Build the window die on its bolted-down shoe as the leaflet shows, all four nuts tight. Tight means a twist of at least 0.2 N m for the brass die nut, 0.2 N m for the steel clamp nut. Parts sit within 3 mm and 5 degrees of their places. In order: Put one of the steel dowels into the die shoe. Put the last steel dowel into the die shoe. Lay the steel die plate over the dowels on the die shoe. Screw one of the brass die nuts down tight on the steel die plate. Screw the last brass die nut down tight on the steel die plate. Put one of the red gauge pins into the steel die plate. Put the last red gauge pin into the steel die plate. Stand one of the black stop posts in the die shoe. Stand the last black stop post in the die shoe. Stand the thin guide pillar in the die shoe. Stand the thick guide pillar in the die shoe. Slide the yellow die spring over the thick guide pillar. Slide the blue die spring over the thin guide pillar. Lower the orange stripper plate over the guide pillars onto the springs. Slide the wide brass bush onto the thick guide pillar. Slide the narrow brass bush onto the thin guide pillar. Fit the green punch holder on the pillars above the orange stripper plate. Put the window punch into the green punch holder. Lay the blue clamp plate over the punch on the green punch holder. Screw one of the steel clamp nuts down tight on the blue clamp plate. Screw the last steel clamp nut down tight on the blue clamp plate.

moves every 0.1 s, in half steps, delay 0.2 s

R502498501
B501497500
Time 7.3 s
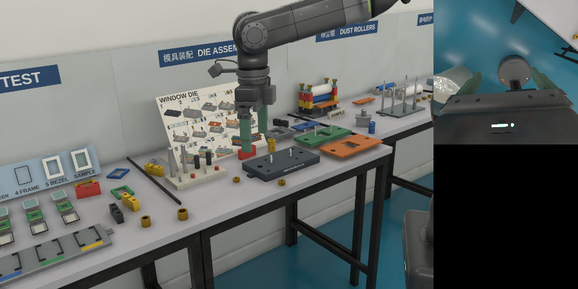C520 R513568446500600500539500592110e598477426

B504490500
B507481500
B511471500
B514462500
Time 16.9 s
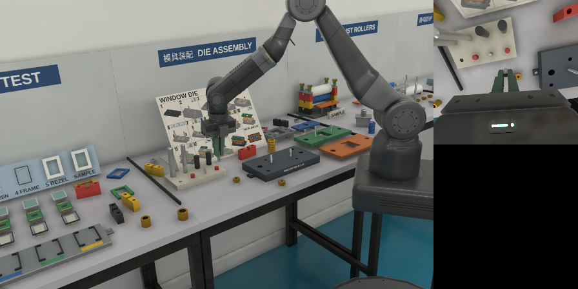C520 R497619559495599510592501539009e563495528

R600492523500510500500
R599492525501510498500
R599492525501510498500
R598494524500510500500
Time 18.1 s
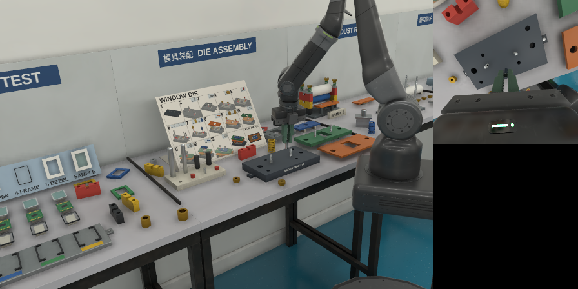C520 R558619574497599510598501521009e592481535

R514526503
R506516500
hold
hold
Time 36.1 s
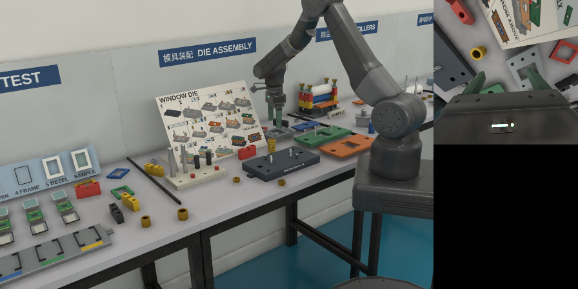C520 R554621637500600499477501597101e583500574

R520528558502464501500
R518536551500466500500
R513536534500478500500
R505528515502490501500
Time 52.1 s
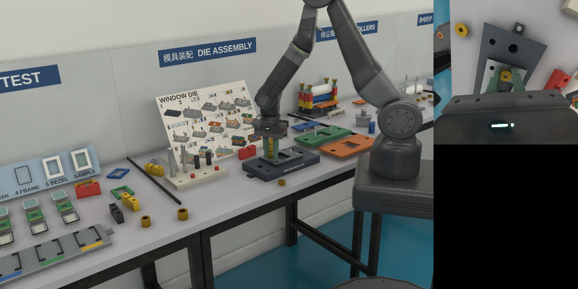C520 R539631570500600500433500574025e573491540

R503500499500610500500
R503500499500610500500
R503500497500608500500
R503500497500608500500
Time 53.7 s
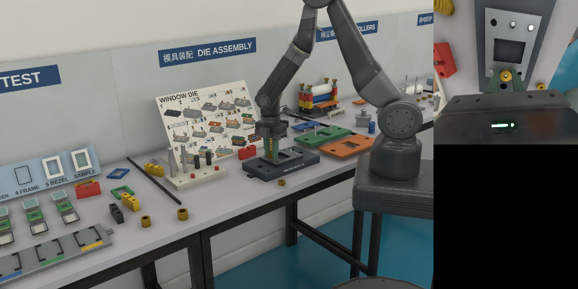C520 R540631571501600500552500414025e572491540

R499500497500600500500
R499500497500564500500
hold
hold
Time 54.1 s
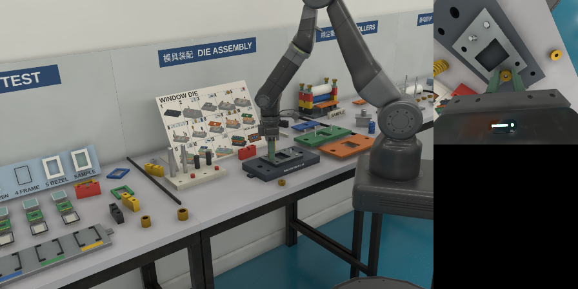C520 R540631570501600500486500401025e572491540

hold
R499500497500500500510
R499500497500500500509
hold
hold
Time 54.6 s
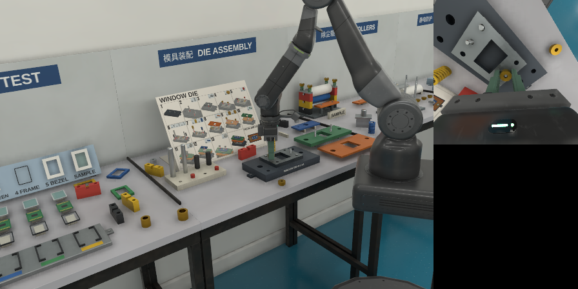C520 R540631570501600500484500401025e572491540

hold
hold
R502496501499492502500
R502494501501478503500
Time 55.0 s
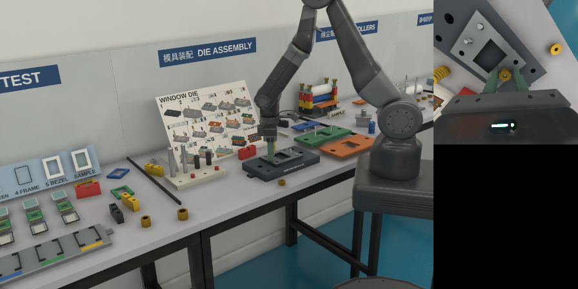C520 R539631570501600500484500401034e572491540

R502494501502454501500
R503496499500420500500
R502498501500398500500
R502498501500392500500
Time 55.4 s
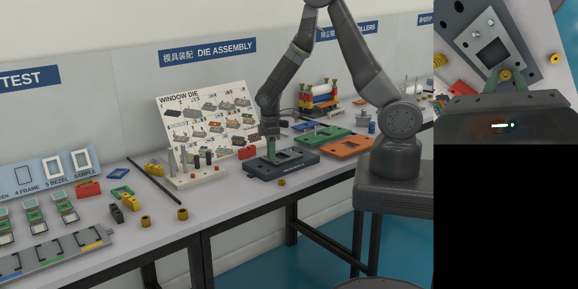C520 R539630570500600500521500402034e573491540

R501498498500392500500
R501498498500392500500
R503500499500390500500
R503500499500390500500
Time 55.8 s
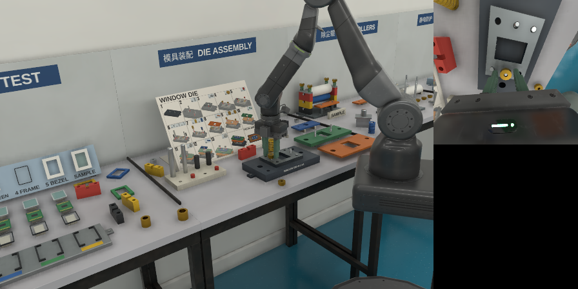C520 R539630570500600500586500449034e573491540

R500498500500392500500
R500498500500392500500
R503500499500390500500
R503500499500390500500
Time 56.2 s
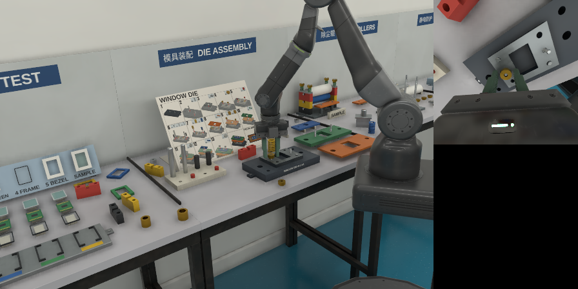C520 R539630571500600500596500529034e573491540

R503498499500392500500
R503498499500392500500
R501498498500390500500
R500500500500390500500
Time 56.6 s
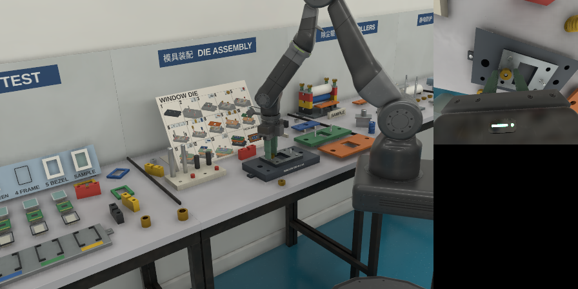C520 R540630570500600500543500590034e573491540

R502500501502392501500
R503498499502392501500
R503498499500390500500
R501498498500390500500
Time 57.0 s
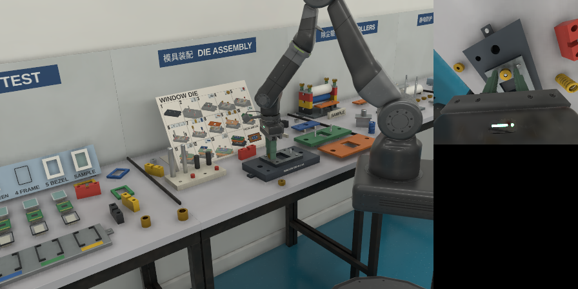C520 R539630570500600500462500593034e573491540

R500500500500392500500
R503500499500392500500
R503498499500392500500
R503498499500392500500
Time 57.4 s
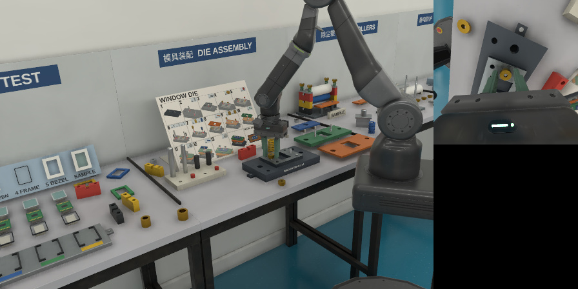C520 R539630570500600500406500535034e573491540

R502498501500416500500
R502500501500460500500
hold
R501498498
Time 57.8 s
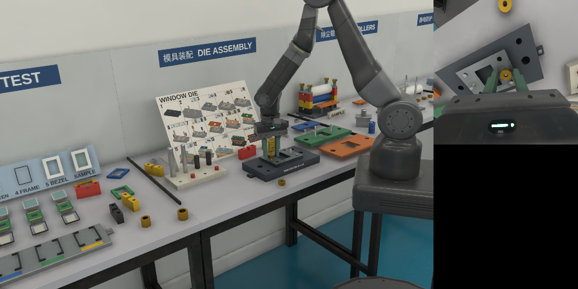C520 R540630571501600500403501477034e573491540

R501498498502500501466
hold
hold
hold
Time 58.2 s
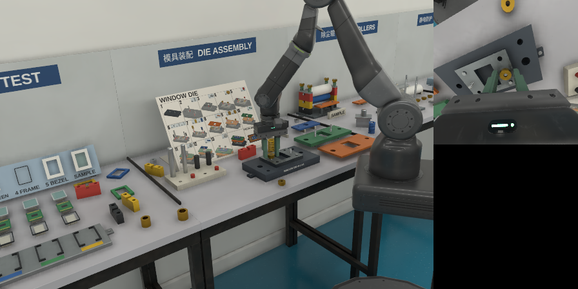C520 R539630570501600500403501476034e573491539

hold
hold
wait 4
R500498500499544502500
R500498500499586502500
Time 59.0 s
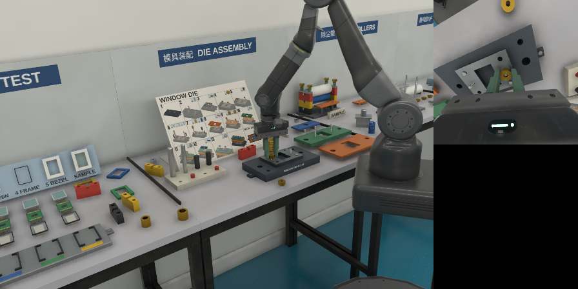C520 R539630570501600500403501476024e573491540

R503500499500600500500
R503500499500602500500
R503500499500604500500
R503500499500604500500
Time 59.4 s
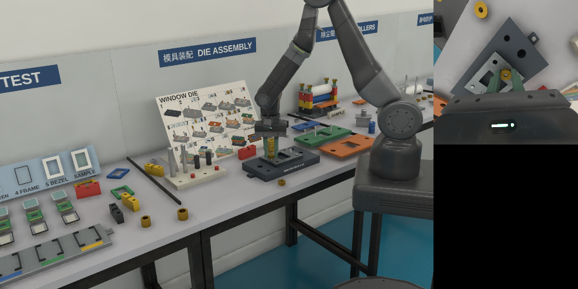C520 R539630570500600500407500536023e573491540

R503500499500602500500
R503500499500602500500
R503500499500602500500
R503500499500604500500
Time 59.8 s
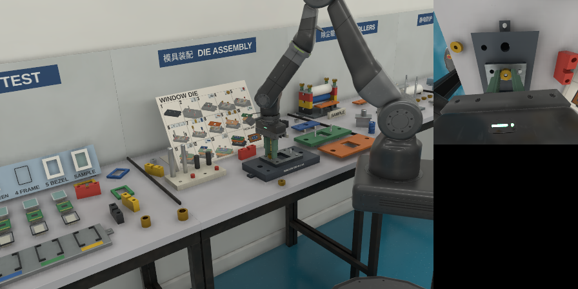C520 R539630570500600500460500592023e573491540

R503500499500604500500
R503500499500602500500
R503500499500602500500
R503500499500602500500
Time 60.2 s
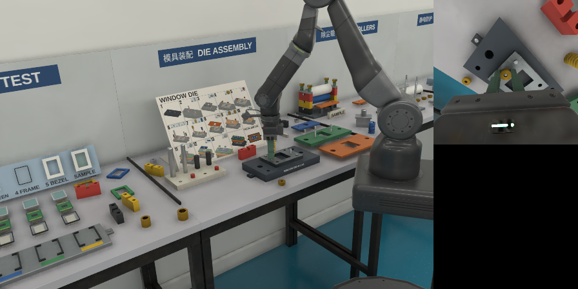C520 R539630571500600500536500593023e573491540

R501500498500602500500
R501500498500604500500
R501500498500604500500
R501500498500602500500
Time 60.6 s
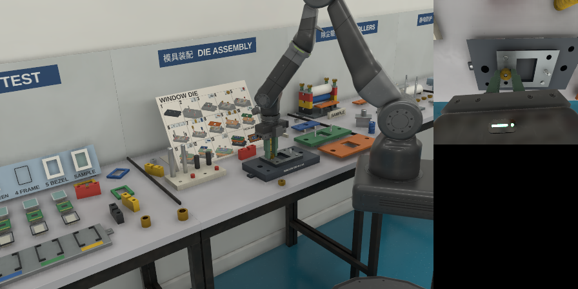C520 R539630571500600500591500541023e573491540

R501500498500602500500
R501500498500602500500
R501500498500602500500
R501500498500604500500
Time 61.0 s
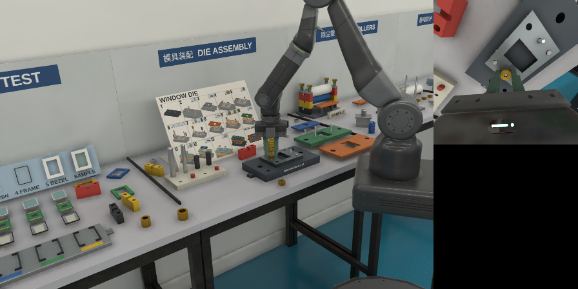C520 R539630571500600500593500464023e573491540

R501500498500604500500
R501500498500602500500
R501500498500602500500
R501500498500596500500
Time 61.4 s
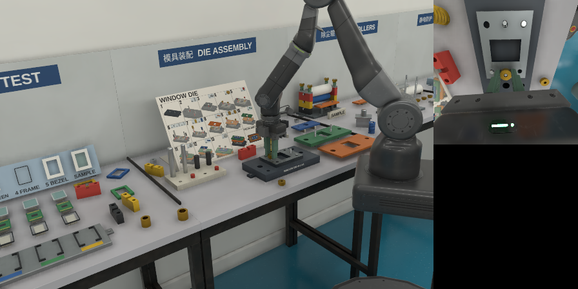C520 R540630571500600500541500409023e573491540

R501500498500560500500
hold
hold
hold
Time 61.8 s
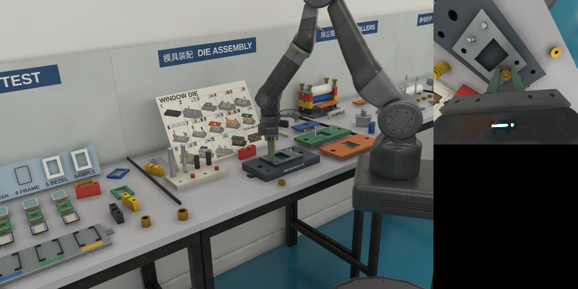C520 R540630571500600500487501401023e573491540

R501500498500500500511
hold
hold
hold
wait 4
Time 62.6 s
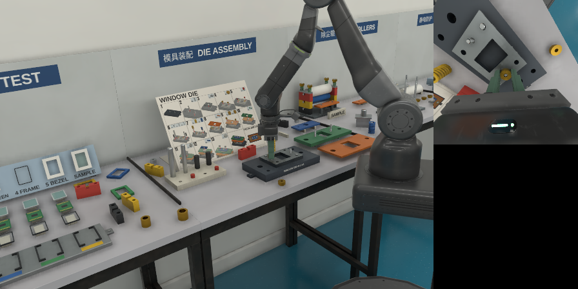C520 R539630570500600501486501401035e573491540

R502498501500476500500
R502498501500432500500
R502498501500400500500
R503498499500392500500
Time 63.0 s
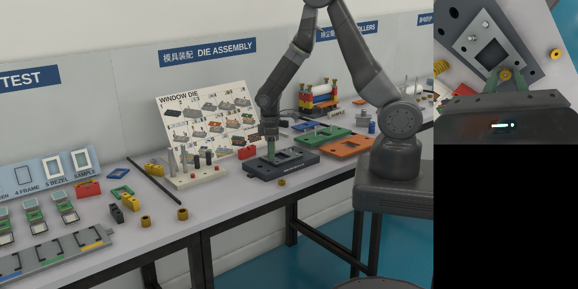C520 R539630570500600501510501401034e573491540

R501498498500390500500
R501500498500390500500
R502500501500392500500
R502498501500392500500
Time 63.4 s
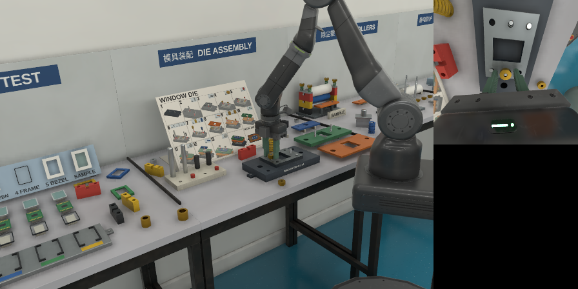C520 R539630570500600501580500441034e573491539

R501498498500390500500
R501498498500390500500
R503500499500390500500
R502500501500392500500
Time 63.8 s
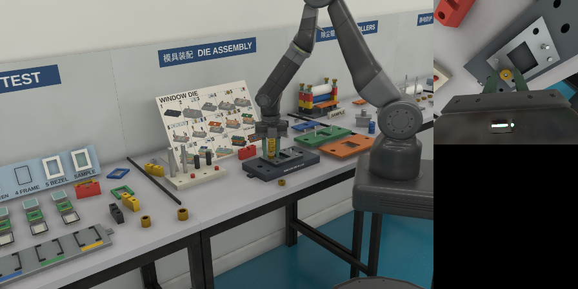C520 R539630570500600500598500519034e573491540

R502500501500392500500
R501498498500390500500
R501498498500390500500
R503498499500390500500
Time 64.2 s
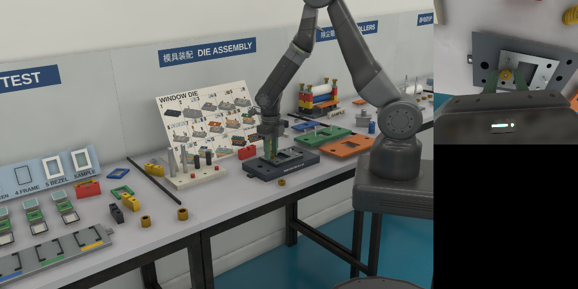C520 R539631570500600500552500586034e573491540

R503498499500392500500
R503498499502392501500
R502500501502390501500
R502500501500390500500
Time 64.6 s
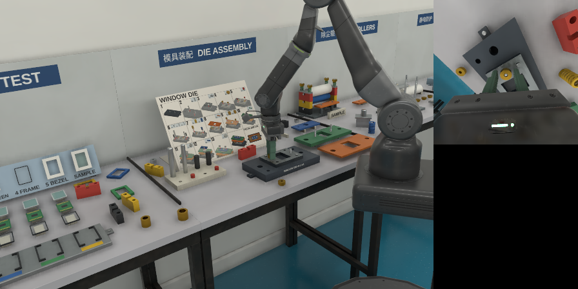C520 R539630570500600500472500596034e573491540

R501498498500392500500
R501498498500392500500
R503500499502390501500
R502500501502390501500
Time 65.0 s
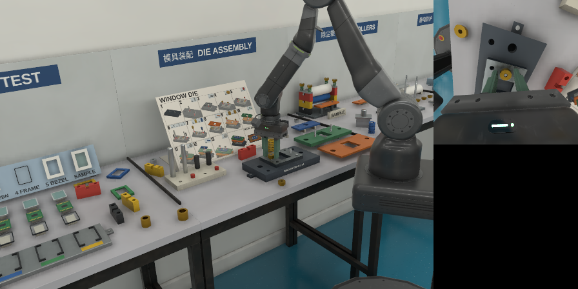C520 R539630570500600499410500544034e573491540

R503498499500390500500
R501498498500392500500
R500498500500416500500
R502498501500460500500
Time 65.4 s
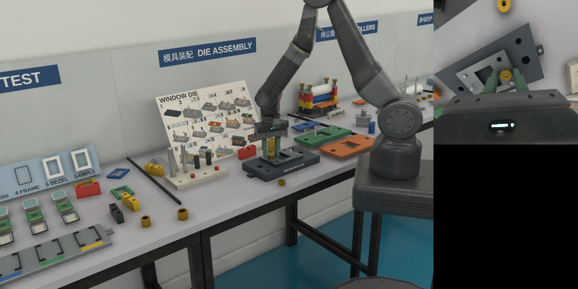C520 R539630570500600500407500463034e573491540

R503500499
hold
R503498499500500500466
hold
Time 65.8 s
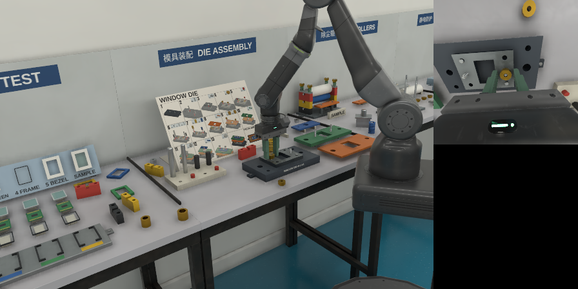C520 R539630570500600500415500447034e573491540

hold
hold
hold
hold
hold
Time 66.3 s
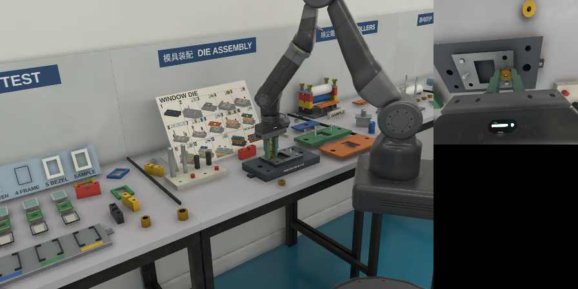C520 R539630570500600500415500447023e573491540

hold
R501500498500542500500
R501500498500586500500
R501500498500602500500
R503500499500602500500
R503500499500600500500
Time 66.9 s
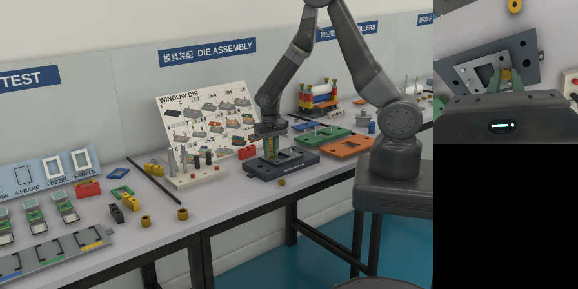C520 R539630570500600500401500486023e573491540

R503500499500602500500
R503500499500602500500
R503500499500602500500
R503500499500602500500
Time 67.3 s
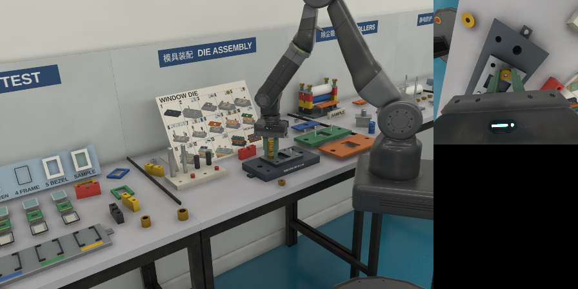C520 R539630570500600500419500559023e573491540

R503500499500602500500
R503500499500602500500
R503500499500600500500
R503500499500600500500
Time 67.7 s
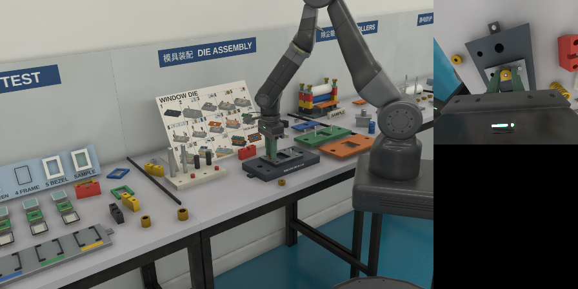C520 R539630570500600500484500599023e573491540

R503500499500602500500
R503500499500602500500
R503500499500602500500
R501500498500602500500
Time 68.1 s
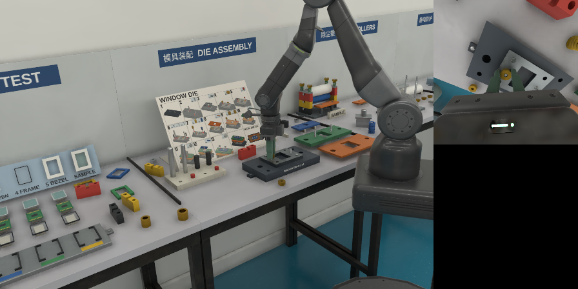C520 R539630571500600500557500582023e573491540

R501500498500602500500
R501500498500602500500
R501500498500602500500
R501500498500602500500
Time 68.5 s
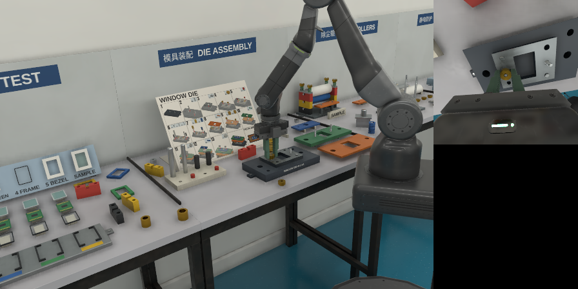C520 R539630571500600500598500519023e573491540

R501500498500602500500
R501500498499602502500
R501500498500602500500
R501500498500600500500
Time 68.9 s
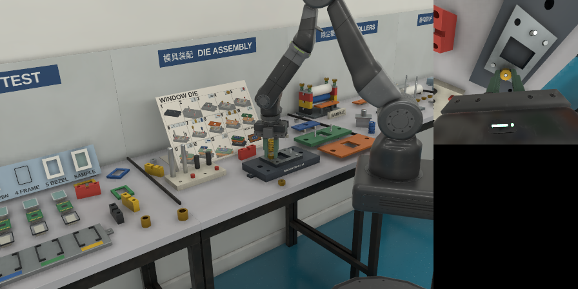C520 R539631571500600500583500444023e573491540

R501500498500600500500
R501500498500602500500
R501500498500596500500
R501500498500560500500
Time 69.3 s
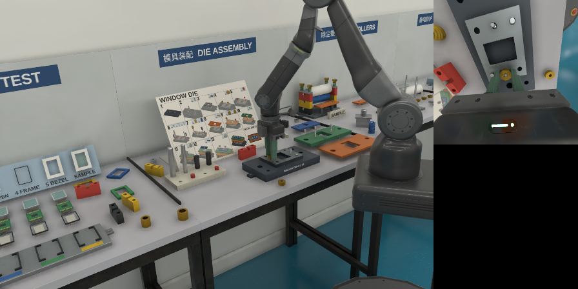C520 R540631571500600500521500402023e573491540

hold
hold
hold
R501500498500500500511
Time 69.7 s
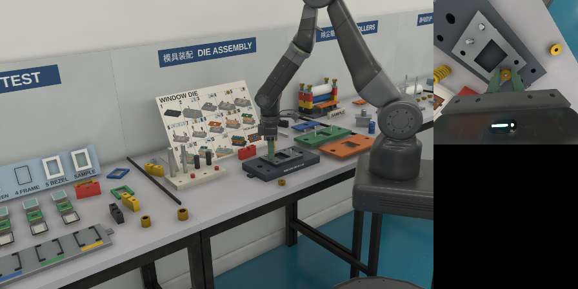C520 R540631571500600500485500401023e573491540

hold
hold
hold
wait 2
R502498501500476500500
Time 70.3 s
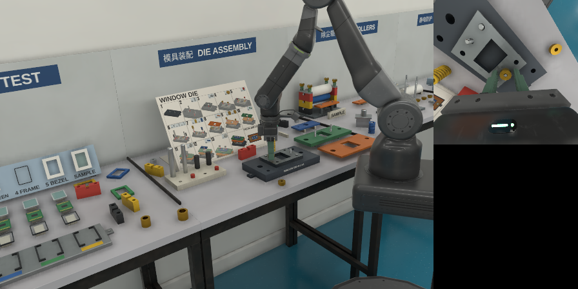C520 R539631570501600500485500401034e572491540

R502498501500434500500
R502498501499406502500
R501498498499398502500
R503500499500398500500
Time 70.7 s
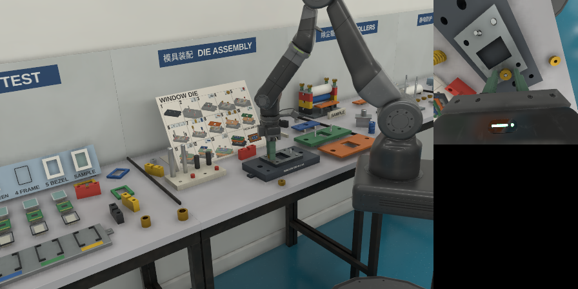C520 R539631571500600500527500404034e573491540

R503500499502398501500
R501498498500398500500
R500498500500396500500
R502500501500396500500
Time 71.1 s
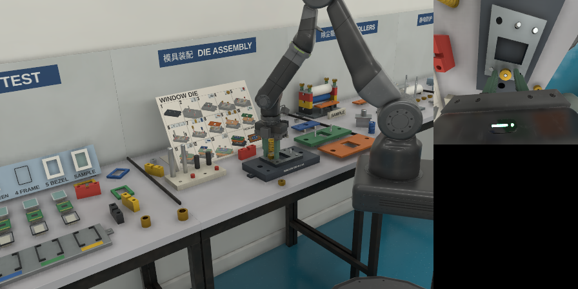C520 R539631570500600500587500450034e573491540

R503500499500398500500
R501498498500398500500
R501498498500396500500
R502498501500396500500
